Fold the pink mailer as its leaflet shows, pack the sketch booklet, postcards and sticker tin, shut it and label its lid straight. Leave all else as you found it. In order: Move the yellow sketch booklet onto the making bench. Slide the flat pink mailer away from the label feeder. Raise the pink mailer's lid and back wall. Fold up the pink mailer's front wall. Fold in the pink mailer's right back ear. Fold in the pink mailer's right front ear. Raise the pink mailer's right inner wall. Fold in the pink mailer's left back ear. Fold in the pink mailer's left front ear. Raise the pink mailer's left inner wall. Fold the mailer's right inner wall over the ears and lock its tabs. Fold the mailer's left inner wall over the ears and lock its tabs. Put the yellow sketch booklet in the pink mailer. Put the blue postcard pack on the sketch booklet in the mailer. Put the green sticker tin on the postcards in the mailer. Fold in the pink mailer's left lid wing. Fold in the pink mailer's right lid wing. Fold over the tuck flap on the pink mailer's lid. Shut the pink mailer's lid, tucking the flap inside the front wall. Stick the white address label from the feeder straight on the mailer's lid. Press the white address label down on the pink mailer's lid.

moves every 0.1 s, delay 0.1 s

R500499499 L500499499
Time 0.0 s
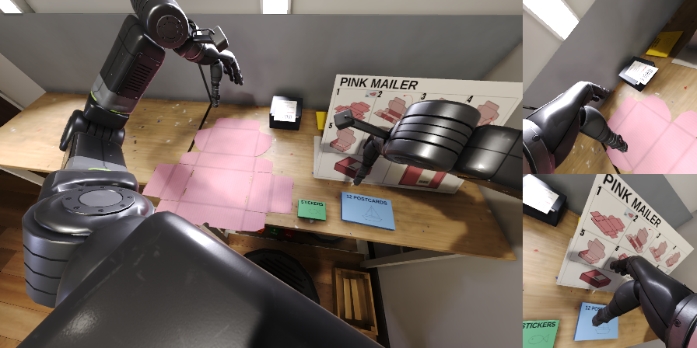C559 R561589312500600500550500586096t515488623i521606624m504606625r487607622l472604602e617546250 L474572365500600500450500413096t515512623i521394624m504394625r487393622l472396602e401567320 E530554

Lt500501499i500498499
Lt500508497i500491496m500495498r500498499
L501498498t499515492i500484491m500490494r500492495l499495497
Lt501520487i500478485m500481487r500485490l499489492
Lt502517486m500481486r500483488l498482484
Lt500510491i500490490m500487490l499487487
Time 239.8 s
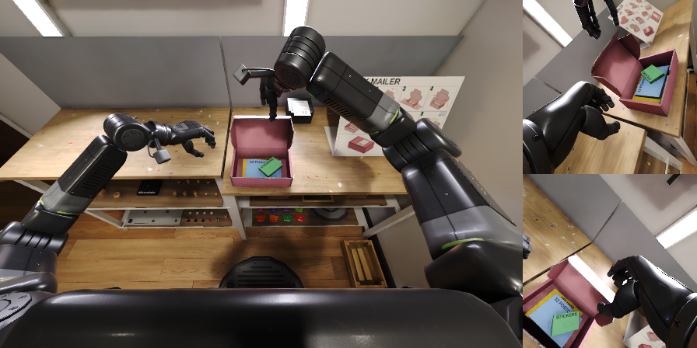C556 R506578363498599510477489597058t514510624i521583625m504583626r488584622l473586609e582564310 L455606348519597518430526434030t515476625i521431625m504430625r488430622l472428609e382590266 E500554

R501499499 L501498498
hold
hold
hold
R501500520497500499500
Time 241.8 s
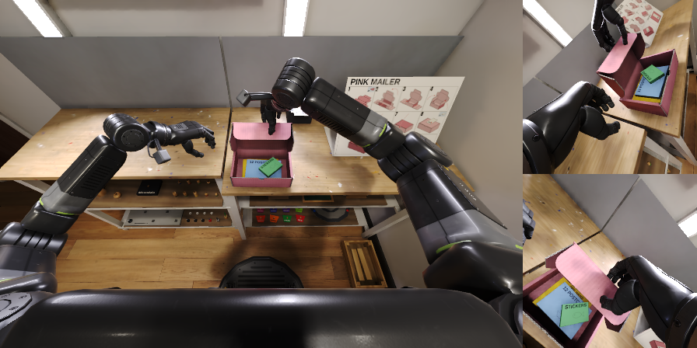C556 R507594362500600501476499597035t515524624i521574625m504575625r488573622l473575609e583572307 L455606348519597518430526433030t515476625i521431625m504430625r488430622l472428609e382590266 E500554

R502519472514500503500
R502519474518500504500t500503500i500497500r500495500l500495500
R502519477519500505500
R502519479519500505500e517523477 L501499499
R502519482519500505500e516523476
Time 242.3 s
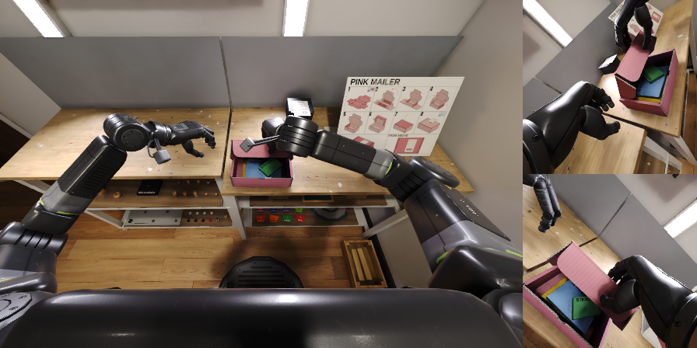C556 R507602349495598521477478595032t515525624i521573626m504572625r488568622l473570609e591583299 L455606348519597518430526433030t515476625i521431625m504430625r488430622l472428609e382590267 E500554

R502520484520500505500e514524475
R502522485519500505500t500501500
R502523486518500505500i500498500
R502522488514500504500
R502520491510500502500t500500499i500499500
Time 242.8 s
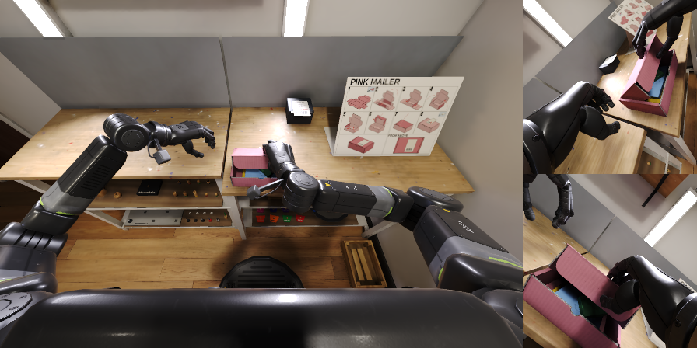C556 R507611341487584552480447582032t515525624i521572626m504572625r488567622l473569609e597595286 L455606348519597518430526434030t515476625i521431625m504430625r488430622l472428609e382590267 E500554

R501515495504500500500t500501500i500499500
R501509497499500499500t500501500i500499500
R501506497495500499500t500501500i500501500m500501500r500501500l500501500
R501506495492500498500i500500499
R502505494490500497500t500501500i500501500m500501500r500501500l500502500
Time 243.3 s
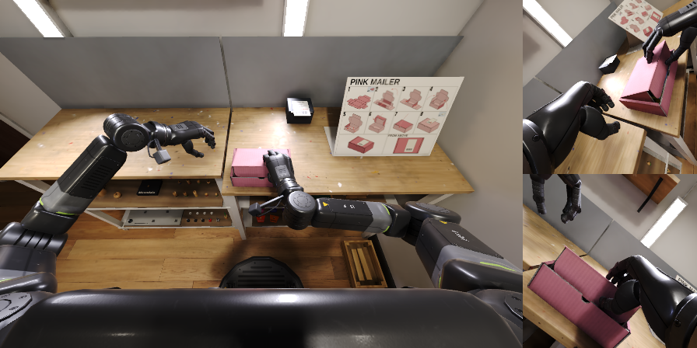C556 R507618337485580559481439577036t515522625i521574626m504572625r488568622l473569609e598599281 L455606348519597518430526434030t515476625i521431625m504430625r488430622l472428609e382590267 E500554

R502504493489500497500t500499500i500501500m500502500r500502500l500503500
R502509491489500497500t500491500i500507500m500508500r500512499l500510500e498496505
R501514490490500497500t500496500i500502500m500503500r500508499l500507500e498498504
R501515492490500498500t500492500i500506499m500507499r500509499l500510500
R501513495491500498500t500490500i500510499m500510499r500510500l500511500
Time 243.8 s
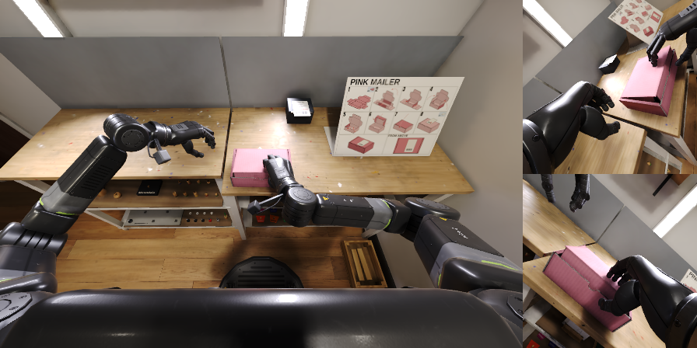C556 R508623333490589544479455587048t515517624i521581626m504581626r488578622l473578610e597598283 L454606348519597518430526433030t515476625i521431625m504430625r488430622l472428609e382590266 E500554

R501510498t500489500i500512499m500512499l500508500
R501510499i500505500m500510500
R501507500i500499500l500501500
R501501501t500503500i500495501m500499501r500497500l499502499
R500490502i500493501m500495501l499500499
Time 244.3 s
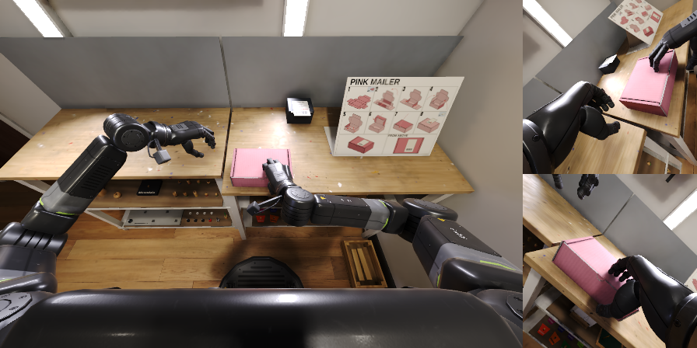C556 R508628331491593537478462590070t515507625i521591625m504594624r488587622l473586610e597599283 L455606348519597518430526434030t515476625i521431625m504430625r488430622l472428609e382590267 E500554

R502481503t500505500m500490501r500495500l499499499
R512472507503500501500t500504500i500496500m500488500r500495500l499501499
R525468511506501502500t500506500i500495500m500488500r500493500l499500498e524480499
R539468514509501502500t500511500i500490500m500488500r500489500l499496498e537475489
R544473515510501502500t500510500i500489500m500488500r500489500l499505499e540475481
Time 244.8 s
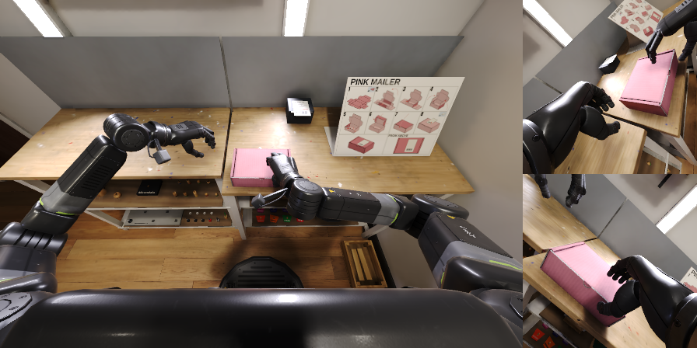C556 R512619334491591540479459589054t515513625i521583626m504581625r488580622l473583611e601594284 L455606348519597518430526433030t515476625i521431625m504430625r488430622l472428609e383590266 E500554

R532483510507501502500t499509500m500495500r500495500l500509499e528483483
Rt500503500i500494500m500496500r500497500
Rt500499500i500498500m500499500
Rt500504499i500496499m500496499l500501500
Rt500502500i500499500m500499500l500499500
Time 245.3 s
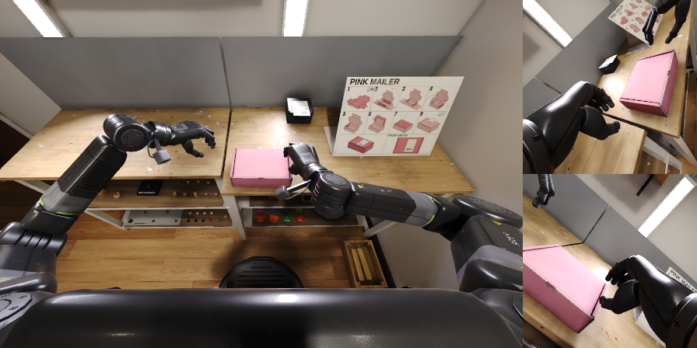C556 R524611339489587549481450585033t515523625i521571626m504571626r488571622l473590609e612587278 L454606348519597518430526434030t515476625i521431625m504430625r488430622l472428609e382590267 E500554

Rt500503499i500497499l500493500
Rt500499500i500501500l500483500
R502499498t500499500
hold
hold
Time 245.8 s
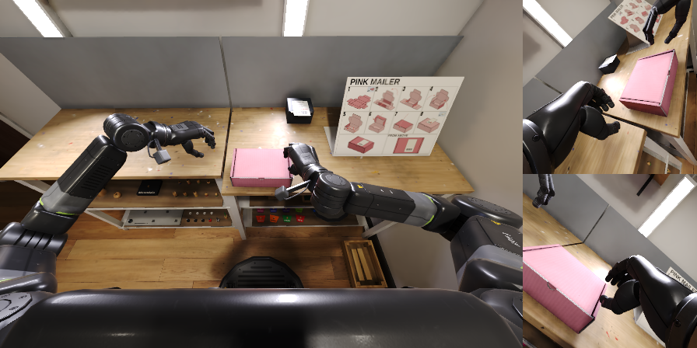C556 R524611339489587548481450585029t515525624i521569625m504569625r488570622l473574609e612587278 L454606348519597518430526433030t515476625i521431625m504430625r488430622l472428609e382590266 E500554

hold
R510496514501497500500t500502500i500498500m500497500r500497500l500498500
R520492528502495500500t500501500i500499500m500499500l500497500
R529489540503494501500t500505499i500497499m500498499
R530489544504494502500t500499500i500501500m500499500e518475493
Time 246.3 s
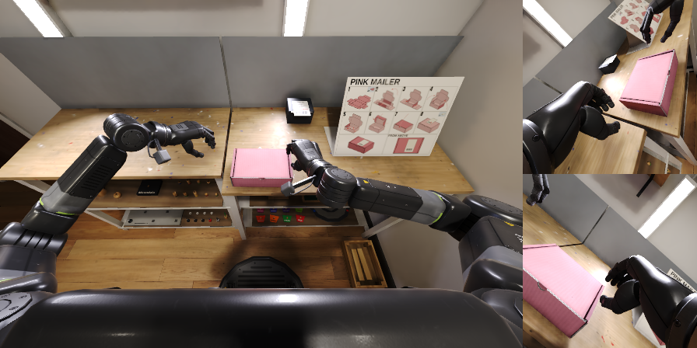C556 R526611342488586549479450584028t515525624i521569625m504568626r488569622l473571609e616583276 L455606348519597518430526433030t515476625i521431625m504430625r488430622l472428609e382590267 E500554

R529490548505496502500t500503500i500499500m500498500e511480498
R526492550505497502500t500500501i500500501r500498500l500498500
R521495550505499502500t500503500i500496500m500498500l500497500
R517497549506501502500i500499500
R513501550507506502500t500506498i500497499m500497499
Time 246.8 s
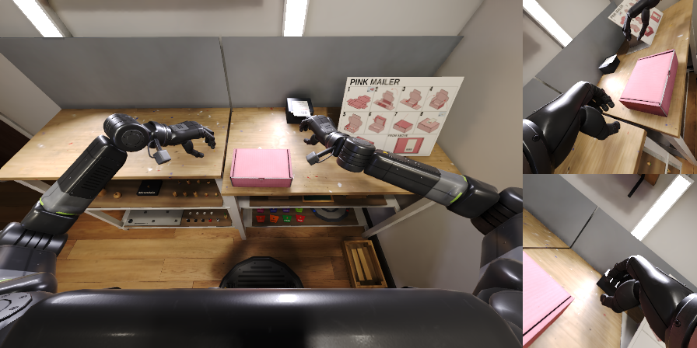C556 R541606368481582554474443578024t515528624i521567625m504566625r488566622l473568609e620575276 L454606348519597518430526433030t515476625i521431625m504430625r488430622l472428609e382590266 E500554

R510505552509511502500t500501500i500499500m500499500e474522519
R507508552509515502500t500504500i500497500m500499500
R506508550510518501500t500502500i500498500
R504508543509518501500t500498500i500500501m500501500
R502508533507516501500i500501500
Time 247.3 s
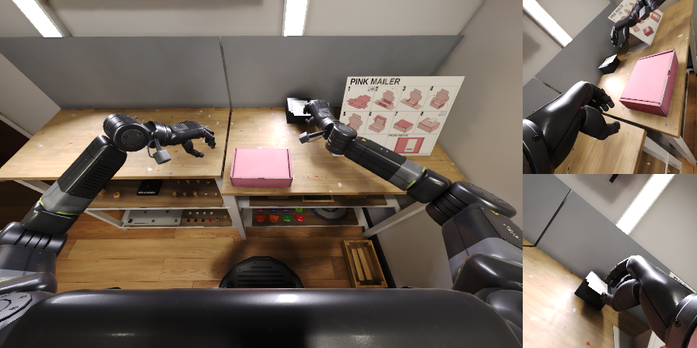C556 R547608395491573568490432572016t515532624i521563625m504564625r488565622l473567609e606586285 L454606348519597518430526433030t515476625i521431625m504430625r488430622l472428609e382590266 E500554

R500504519505510500500t500497501
hold
hold
R501499498
hold
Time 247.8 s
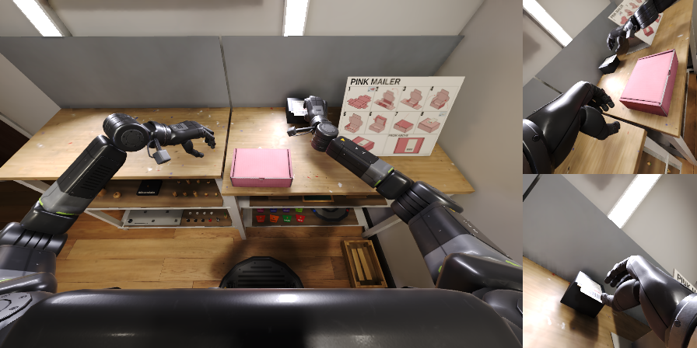C556 R548610405501568573500427568020t515529625i521564625m504565625r488565622l473567609e595592289 L455606348519597518430526433030t515476625i521431625m504430625r488430622l472428609e382590266 E500554

hold
hold
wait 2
R500509506502500500500
R500520514503500500500
R500525519504500500500e475511505
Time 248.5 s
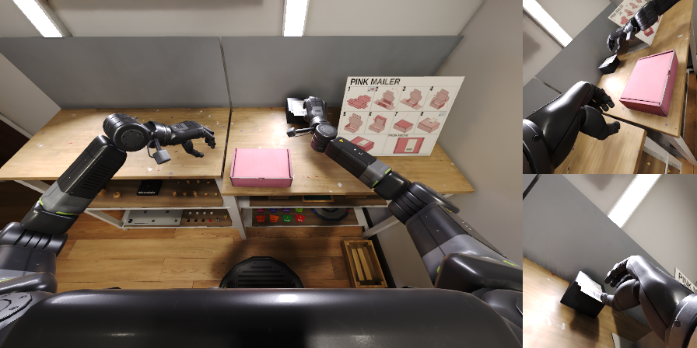C556 R548613406501567574500426567020t515529625i521564625m504565625r488565622l473567609e594593290 L454606348519597518430526433030t515476625i521431625m504430625r488430622l472428609e382590266 E500554

R500521519505500500500e475509506
R500516516505500500500e477507506
R500512513t500503500i500498500m500498500r500497500l500497500
R500505511502500501500t500503499i499500500m500499500
R501501509t500508498i500498499m500499499
